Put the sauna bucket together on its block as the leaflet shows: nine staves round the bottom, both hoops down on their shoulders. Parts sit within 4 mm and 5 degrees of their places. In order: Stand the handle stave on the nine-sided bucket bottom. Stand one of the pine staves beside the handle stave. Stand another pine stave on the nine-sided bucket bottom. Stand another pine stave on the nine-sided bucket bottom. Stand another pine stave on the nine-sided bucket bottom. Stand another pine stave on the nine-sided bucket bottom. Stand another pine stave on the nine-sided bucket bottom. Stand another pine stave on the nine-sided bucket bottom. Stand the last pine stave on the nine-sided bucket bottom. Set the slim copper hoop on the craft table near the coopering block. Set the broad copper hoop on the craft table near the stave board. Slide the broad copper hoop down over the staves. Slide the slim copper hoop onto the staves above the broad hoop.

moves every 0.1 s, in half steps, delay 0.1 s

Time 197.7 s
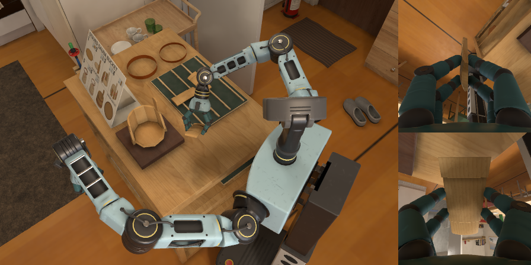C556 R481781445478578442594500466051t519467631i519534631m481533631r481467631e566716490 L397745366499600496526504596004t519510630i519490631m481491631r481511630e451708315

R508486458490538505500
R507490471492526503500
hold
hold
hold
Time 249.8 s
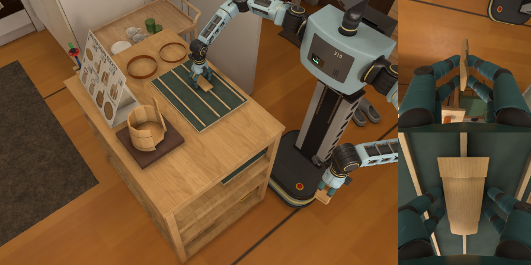C556 R484824556500600500579500561063t519461631i519540631m481540631r481460631e538735598 L599777375503600503568496573004t519509630i519489631m481489631r481509631e671726393

Rt500503500i500494500m500494500r500506500
Rt500503499i500493499m500494499r500505499
Lt500486494r500477487
Rm500495499
hold
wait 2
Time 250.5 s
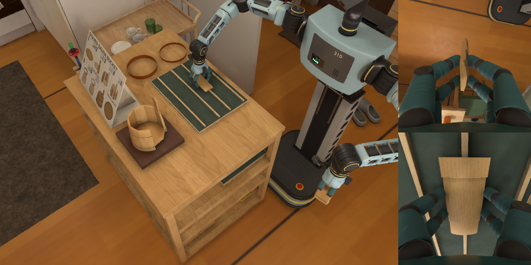C556 R484824555500600500579500561052t519466631i519534631m481533631r481466631e538735598 L599777375503600503568496573004t519509631i519489631m481489631r481509631e671726393

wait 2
R504480501
R504462500498500499500
R511438489496504499500
R519424477493508495500
R534414455488514491500
R548408437485518490500
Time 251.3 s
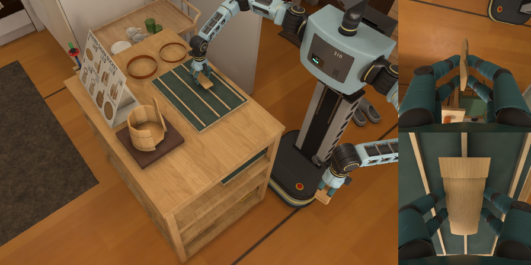C556 R485816554501600499580500559052t519466631i519534631m481533631r481466631e540735601 L599777375503600503568496573004t519509631i519489631m481489631r481509631e671726393

R558408422481520488500
R564412413477522487500
R571422405478524485500
R575434400475524486500
R579448395475524486500
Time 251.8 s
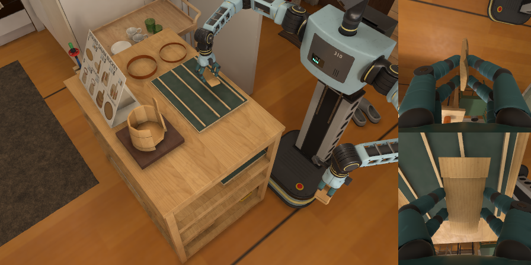C556 R496799539507599486588501548052t519466631i519534631m481533631r481466631e543734603 L599777375503600503568496573004t519509631i519489631m481489631r481509631e671726393

R582458392475524488500
R584466389475524488500
R585470387474524490500
R586472388474524490500
R586472388473524492500
